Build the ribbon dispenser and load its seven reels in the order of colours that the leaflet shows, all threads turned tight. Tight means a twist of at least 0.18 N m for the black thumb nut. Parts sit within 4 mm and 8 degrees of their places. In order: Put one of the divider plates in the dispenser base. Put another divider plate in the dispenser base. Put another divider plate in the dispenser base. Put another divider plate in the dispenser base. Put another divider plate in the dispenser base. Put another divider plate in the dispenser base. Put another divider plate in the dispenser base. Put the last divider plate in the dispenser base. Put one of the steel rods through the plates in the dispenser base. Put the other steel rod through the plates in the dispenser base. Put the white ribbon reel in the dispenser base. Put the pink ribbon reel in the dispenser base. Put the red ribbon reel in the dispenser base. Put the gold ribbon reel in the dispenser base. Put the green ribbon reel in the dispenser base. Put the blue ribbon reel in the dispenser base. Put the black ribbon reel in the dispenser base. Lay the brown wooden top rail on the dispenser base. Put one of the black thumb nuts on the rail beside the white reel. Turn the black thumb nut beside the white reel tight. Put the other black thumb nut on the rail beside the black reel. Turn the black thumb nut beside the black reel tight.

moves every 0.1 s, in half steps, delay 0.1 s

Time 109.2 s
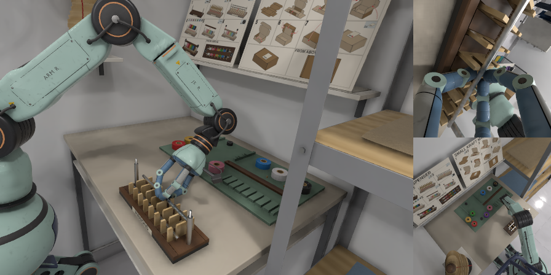C522 R480596387445567450446426460008t500483646i509505644m494506645e450496409

R496500496t500491499i509505502m488506501
Rt500491500m489505502
R498500498t500490500i509505502m489505501
R496500498t500490500i509505502m490504501
R496500496t500492500
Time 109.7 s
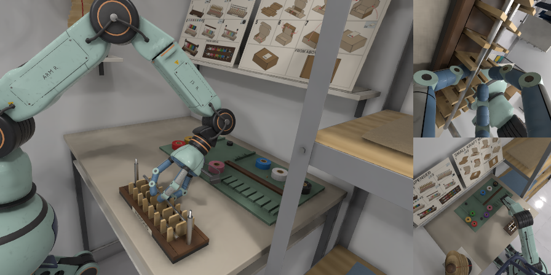C522 R479596386445567450446426460030t500472646i517510645m483511646e449495409

Rt500493500i507504501m493503501
R498500498
R498500498
R500500500t500501500
R504502504t500502500
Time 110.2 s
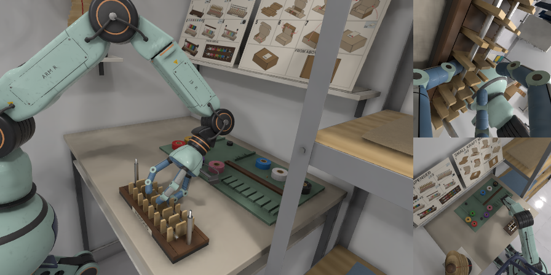C522 R479596385445567450446426460050t500461646i526515647m474515647e449495409

R509502507t500503500
R511498507t500503500
R506478505t500504500
R511458507t500496500i508504500m492505500
R542456527505500494500t500490501i512507500m488507500
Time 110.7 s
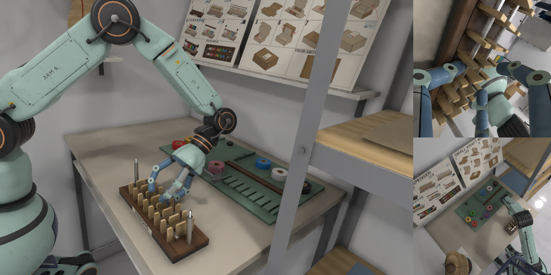C522 R480595387445567450446426460048t500465646i527516647m473515647e449495409

R580464548513500487500
R603476562520500478500t500494500
R614486567527498468500
R616492569535498461500
R616496569539500457500
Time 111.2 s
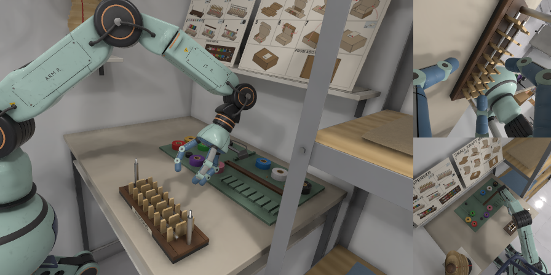C522 R502587400458581460436442450072t500455647i538522647m462522647e451497410

R616502567542500452500
R616504567544498450500
R616504567544498450500
R616508569544500450500
R618512568542500452500
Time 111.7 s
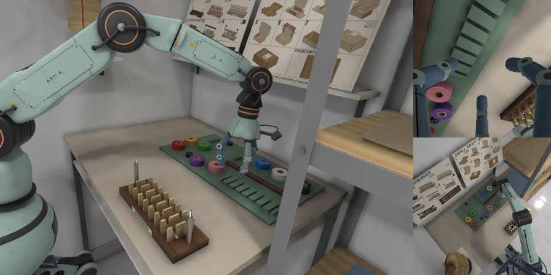C522 R534587419496600495423494437073t500455646i539523647m461522647e454500408

R618516566538500455500
R616520567533500461500
R612526565527500466500
R587532553518500478500
R555532536509500489500
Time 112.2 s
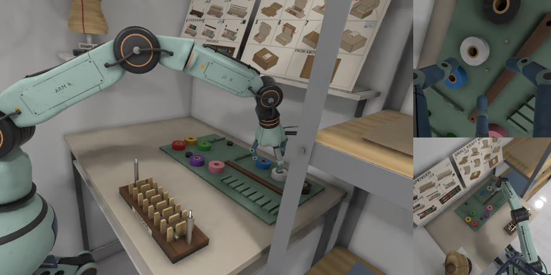C522 R566592438531592525429540442073t500455646i539523647m461522647e463513408

R528522518
hold
hold
hold
R506516503
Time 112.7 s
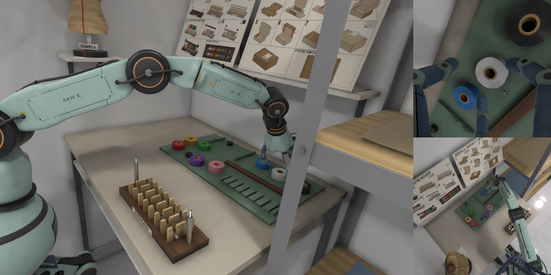C522 R573596443535589529431546443073t500455646i539523647m461522647e467522409

R511530507t500505500i496497500m505498500
R513536511
R513530511t500505500i496497500m505498500
R508518505t500505500i495497500m504497500
Ri495497499m505497499
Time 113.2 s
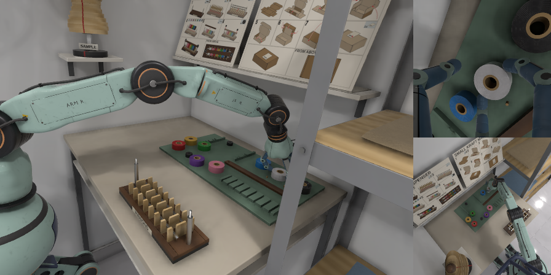C522 R576603445535589529431546443065t500460647i536520647m465520647e470529410

Rt500511498i485492496m515491496
R498496500t500517495i476487491m524487491
R486480505500498500500t500514495i478489492m522489492
R469464515500492500500t500493502i498503501m501504501
R443462539500474500500t500487504i498508501m501508501
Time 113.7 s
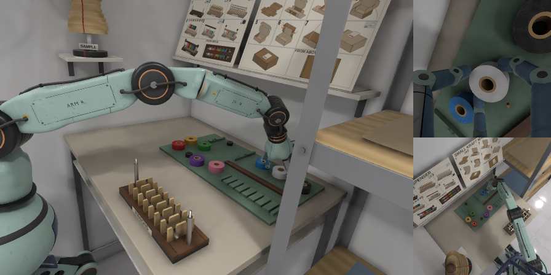C522 R575602446535589529432546443046t500476643i533512645m467512645e469527411

R419470561500454500500t500487504i498509501m502508501
R410480574498440500500t500495501i497505500m503505500
R408488578498432502500t500499500i496503500m504502500
R408498578500428502500
R408502580500426502500i495500500m505500500
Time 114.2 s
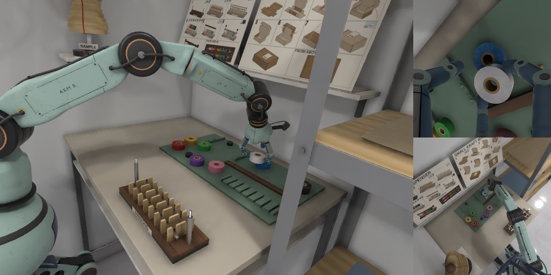C522 R554595462521589540462545419062t500463647i534521647m466521647e461512415

R408506580500428502500i495498499m506499499
R408512582500430502500i494497499m506498499
R416522577500442502500m506497499
R423530569500454502500i493497499m507497499
R449536544500474502500i493497498m507497498
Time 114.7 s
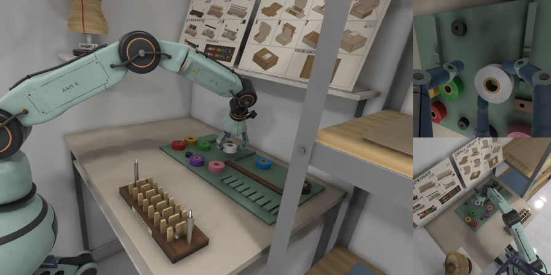C522 R529597483493589544517545412061t500463647i534521647m466521647e457513424

R478534520t500493500i499501499m501500499
R495520506t500488500i505504499m495504499
Ri506506499m494505499
Ri507506499m493505499
Ri505503500
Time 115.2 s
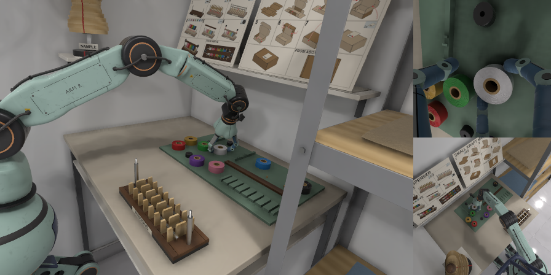C522 R522604489487589543526545415072t500453647i537522646m463522646e457515427

Ri504502500m495503500
R500502500498498498500i504501501m496502501
R498504502488498495500m496502501
R498504504475500492500
R499508506459502487500i503501500m496503501
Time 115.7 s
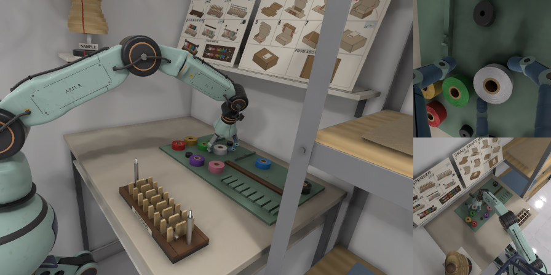C522 R522604489488591540528542413079t500451647i542524646m459523646e456515428

R497510508449502484500t500506500i496498500m504498501
R499508508453500486500t500512500i490495500m510495500
R500506506465500489500m510495500
R500504502479500492500t500505500i496498500m505498500
Rt500503500i496498500m504498500
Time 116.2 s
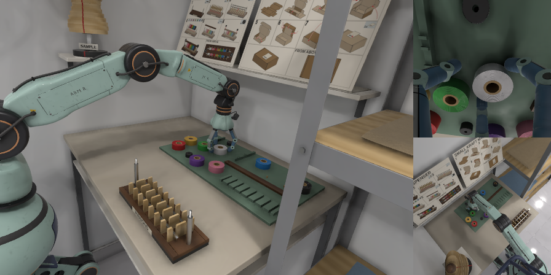C522 R522606490499600503530504405064t500461647i536521647m465520647e453521439

Rt500504499i494497499m506497499
Rt500510497i487493496m513493496
Rt500513496i481490494m519490494
R500498500502500502500t500497501i497500500m502501500
R500488498514500505500
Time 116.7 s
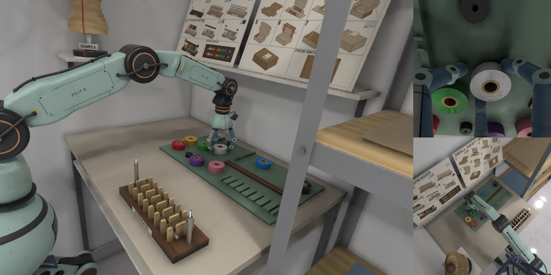C522 R522606490501600500530500405052t500471644i534516646m467515646e453521440

R502478496529500510500m501505501
R503474490547500516500i496503500m503504500
R503476488562500519500i495502500
R505476486570500522500i495501500m504502500
R505480484572500522500m505500499
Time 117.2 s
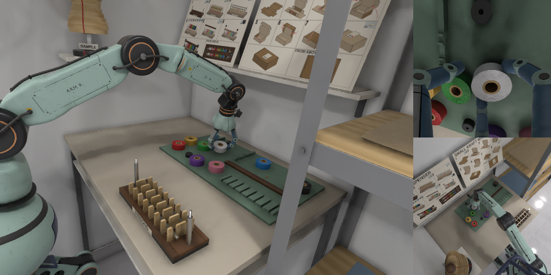C522 R522601489490594532528533410061t500464647i534520647m466520647e455514430

R507484483572500522500i495498499
R507486485570500522500i494498499m506498499
R505494490560500517500m506498499
R503506492545500512500i493498499m507498499
R502516496527500508500m507498499
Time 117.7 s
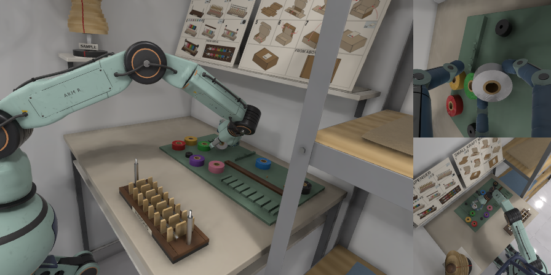C522 R523596487476556579517583447061t500464647i534520647m466520647e464519417

R502522498i493497498m508498498
R501516492i492497498m508497498
R503506484
R504504482m509498499
R507504483t500493500i497503499m503502499
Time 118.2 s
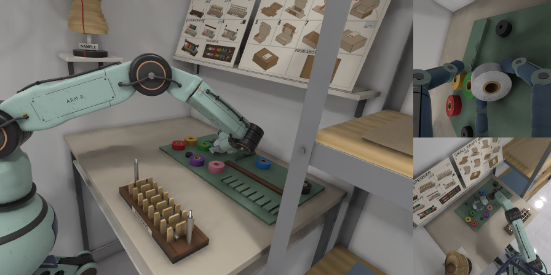C522 R523599485474545585514589457059t500464647i534517647m467518647e467524415

R503502490t500488500i503507499m497506500
Ri505508499m495507499
R500500500i506507499m494506499
Ri506503500m494503500
Ri504500501m495500501
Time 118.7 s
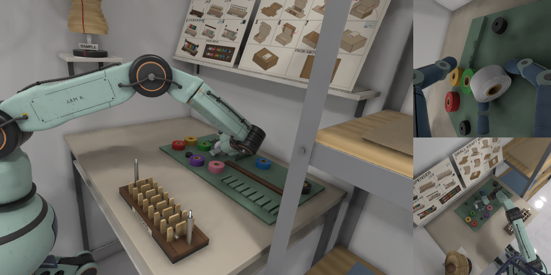C522 R524599482474545585514589457075t500452647i537525646m463524646e467525414

R500498500
R500492502494500499500
R498484504490500497500
R498486504
hold
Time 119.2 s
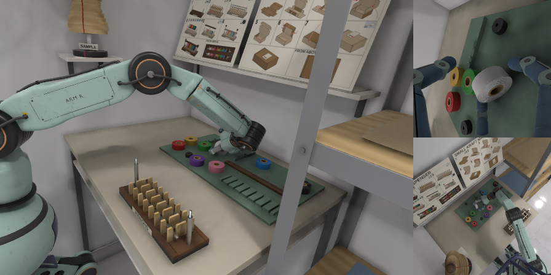C522 R524598483475549583515587453081t500452647i542525647m458524647e466523414

hold
R500500498498498500500t500506500i495496500m505497500
R498500496t500503500i497497500m504498500
R498500496500498500500t500513498i484490497m516491497
R500500498500498500500t500505500i496497500m505497500
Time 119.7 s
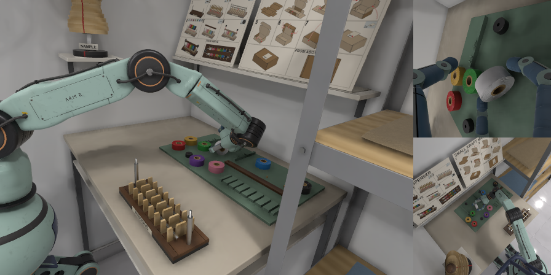C522 R524597483474550582515586452074t500455647i539523647m461523647e466522414

Rt500505500i496498500m504497500
Rt500504500i492497499m508496499
Rt500515496i478489493m522488493
R498498498t500521493i470484487m530484487
R493482491t500497501i499502500m501503500
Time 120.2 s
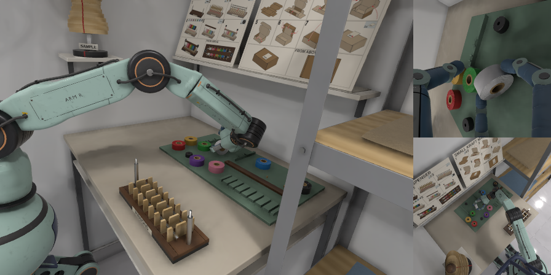C522 R524597482473550582516586452056t500466645i533517646m467516646e466522414

R484464477i500505501m499505501
R460458451496496498500t500485505i500507502m500508502
R440460425492492499500t500494502i498505501m502506501
R428464412490488497500t500499500i497504500m504505500
R426470408490486497500i496503500
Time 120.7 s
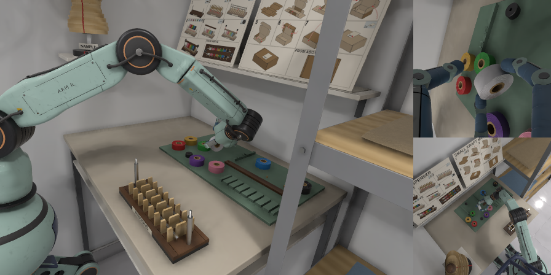C522 R516589472472553580518585450061t500463647i535519647m465519647e460509410

R424474408488484497500i496501499m504501499
R424478408486482495500m505499499
R422480406486482495500i495499499
R424484406486482495500i495498499m505498499
R424484406486480495500i495497499m506497499
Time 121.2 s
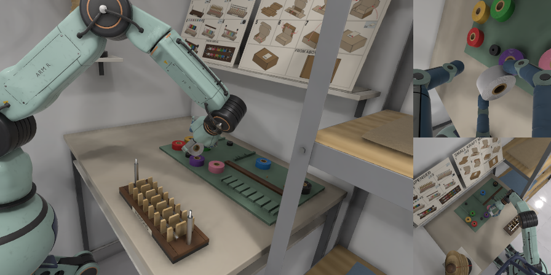C522 R495582447465562570529578445062t500463646i534522647m466522647e447491402

R422486406486480495500i494497499m506496499
R422490408488482495500i494497499
R422492404487484493500m506497498
R424498404490486495500i493497498m507497498
R426504410492488497500
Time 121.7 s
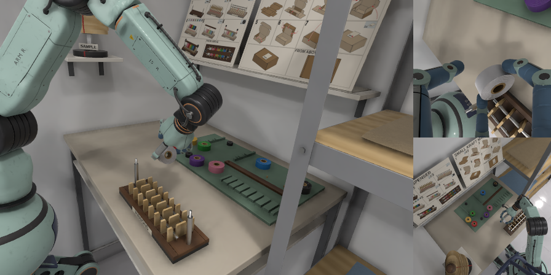C522 R474579421460572557542570442061t500463646i534520647m466519647e432479397

R446516432494492499500i492497498
R468524458m507498499
R486520481i492498499m508499499
hold
Ri491499499
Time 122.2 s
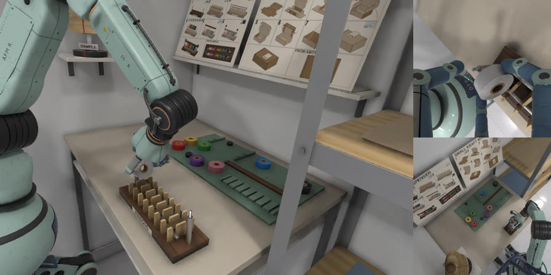C522 R462583406459574553546567442059t500463646i534518646m466518647e427476393

Rm509499498
R500500498
R503504494504500506500i491499498
R507510491509500511500i490499498m510499498
R507512493
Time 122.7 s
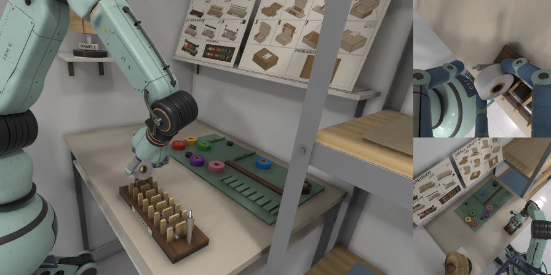C522 R462583405458573553545568442059t500463646i534518647m466518646e429477393

R502510498502500504500
R498508502502500502500m510500499
R498508502504500504500i489499498m511500499
R504512498511500507500
R507516491517500511500
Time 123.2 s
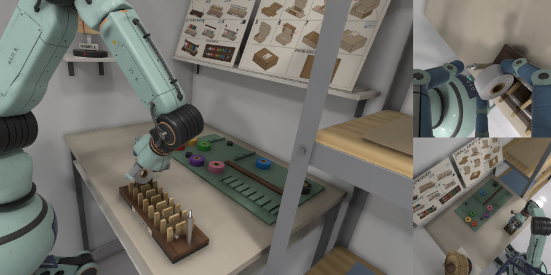C522 R462586405454569556542573446060t500463646i533518647m466519647e434480391

R509520489517500515500
R507522489517500515500i488499497m512498497
R503518494513502509500
R502512496506502505500m512497497
R500506498502500502500m512497497
